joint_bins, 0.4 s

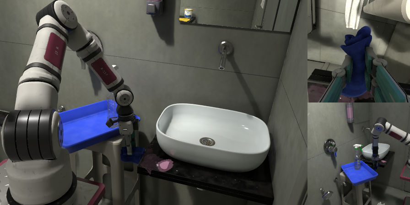R joints -27 54 -40 119 63 28 19, 752 -70 717, 1 -12 -99, 98 20 -1, 18. Torso joints 338. Camera -118 -404 1382, 87 24 -43, 29 -96 5

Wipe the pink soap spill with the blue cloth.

153 139 144 122 148 121 98 22 127
